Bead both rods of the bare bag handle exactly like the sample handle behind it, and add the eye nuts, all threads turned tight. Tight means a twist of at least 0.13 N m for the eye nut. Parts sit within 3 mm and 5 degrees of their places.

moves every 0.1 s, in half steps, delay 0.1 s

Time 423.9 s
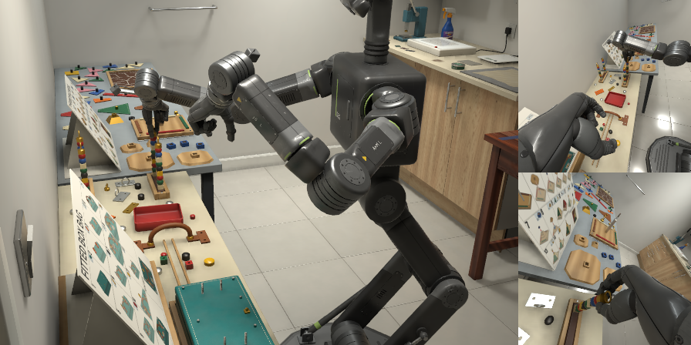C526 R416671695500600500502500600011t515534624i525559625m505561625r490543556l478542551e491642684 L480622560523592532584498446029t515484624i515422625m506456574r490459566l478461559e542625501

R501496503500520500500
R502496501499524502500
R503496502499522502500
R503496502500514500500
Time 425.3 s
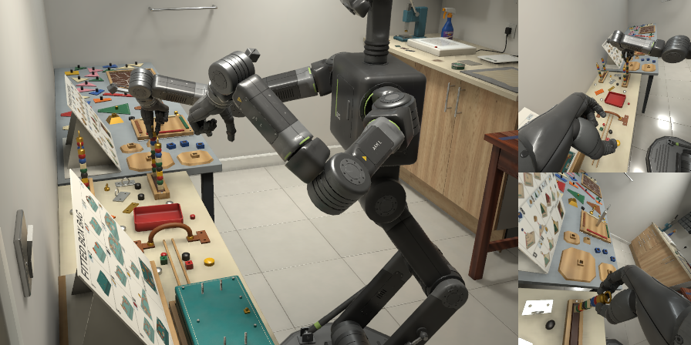C526 R415670695500600500517500599015t515532625i525561625m505563625r490543556l478542551e489636680 L480622560523592532584498446029t515484624i515422625m506456574r490459566l478461559e542625501

R503496502t501498500i500502500m500502500
R503478502t501493500i500507500m500507500r500499502l500499501
R502458501499498502500t500487500i500513500m501512500r501497503l501497503
R503448499499496502500i499512500m501511500r500498506l500499504e498490476
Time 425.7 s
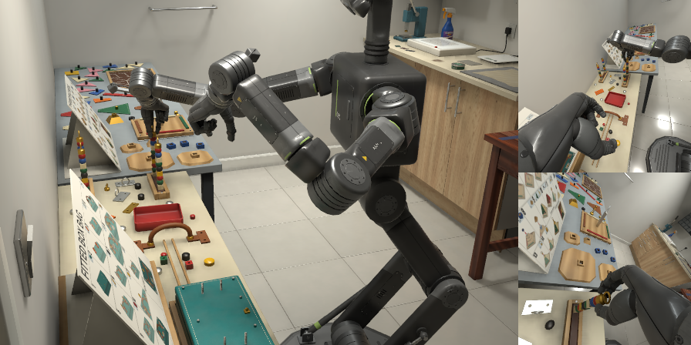C526 R415669695500600500516500599020t516529625i525564625m505566625r490543556l478541551e489635680 L480622560523592532584498446029t515484624i515422625m506456574r490459566l478461559e542625501

R510456503500496500500m501506500r500499504l500499503e503504458
R514464504501496498500l500500502e506508457
R515466506501494498500r500500502l500500503e504506470
R515466506500486500500r500500502e503514479
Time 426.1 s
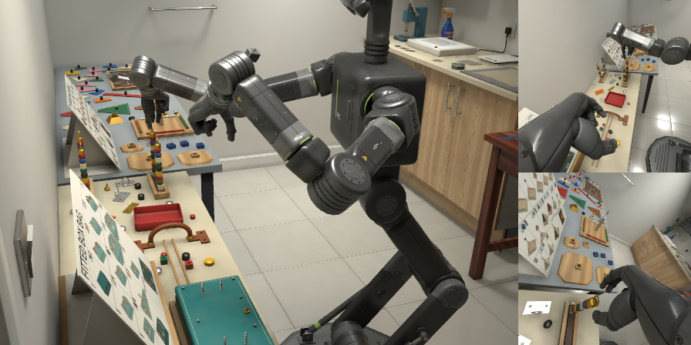C526 R416661695500600500514500599042t515518625i524576625m506576625r490540561l478540555e489636675 L480622560523592532584498446029t515484624i515422625m506456574r490459566l478461559e542625501

R517474507500470500500r500500502l501501503
R518480508500454500500r500500502l501500502
R519482507500444500500r500500502
R520482509500442500500r500500502
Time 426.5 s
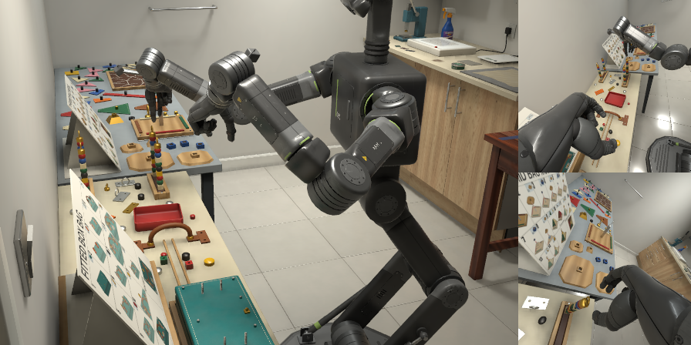C526 R419655696500600500495500600043t515518625i524576625m506576625r490540564l478540559e491642673 L480622560523592532584498446029t515484624i515422625m506456574r490459566l478461559e542625501

R520484509500442500500l500499501
R520484509500442500500
R519484507500442500500
R521484508500444500500
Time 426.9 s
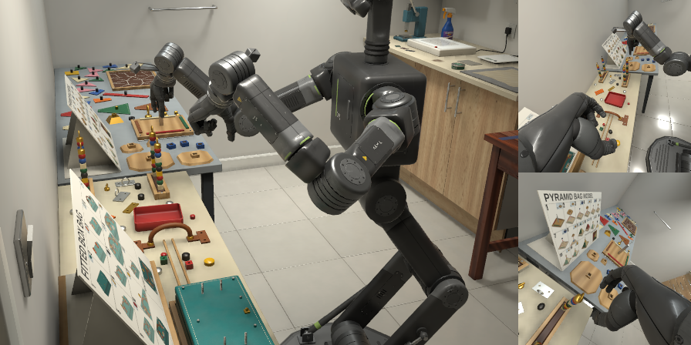C526 R423652697500600500457500590043t515518625i524576625m506576625r490540566l478539560e495653677 L480622560523592532584498446029t515484624i515422625m506456574r490459566l478461559e542625501

R521486508500444500500
R520486509500444500500
R520486509500444500500
R521484508500442500500
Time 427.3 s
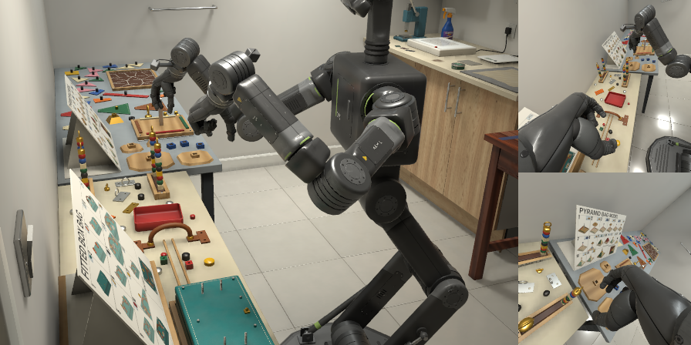C526 R427649698500600500423500564043t515518625i524576625m506576625r490540566l478539560e499659684 L480622560523592532584498446029t515484624i515422625m506456574r490459566l478461559e542625501

R523486509500442500500
R523486509500444500500
R522488510498444499500
R521488508498444499500
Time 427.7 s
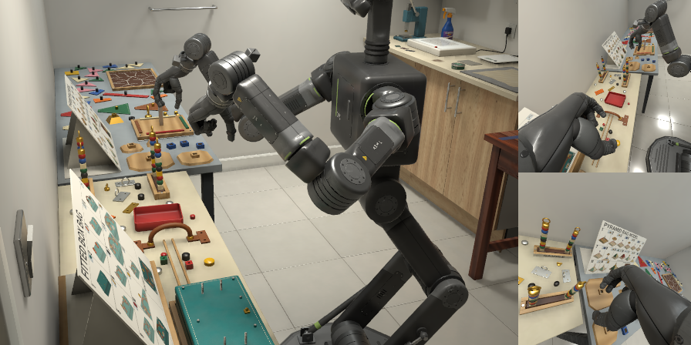C526 R431647700500600500404499529043t515518625i524576625m506576625r490540566l478539560e500660689 L480622560523592532584498446029t515484624i515422625m506456574r490459566l478461559e542625501

R521486508500444500500
R521486508500444500500
R520486509500446500500e505490556
R519488507498452499500e511490569
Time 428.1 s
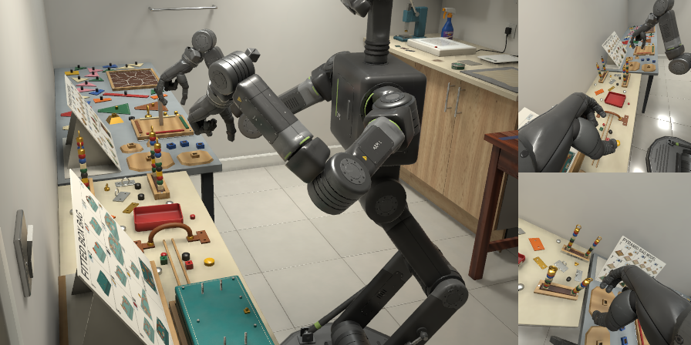C526 R434645701500600501400500496043t515518625i524576625m506576625r490540566l478539560e500659693 L480622560523592532584498446029t515484624i515422625m506456574r490459566l478461559e542625501

R517492507498464499500e512490563
R511494504498476499500e507492536
hold
hold
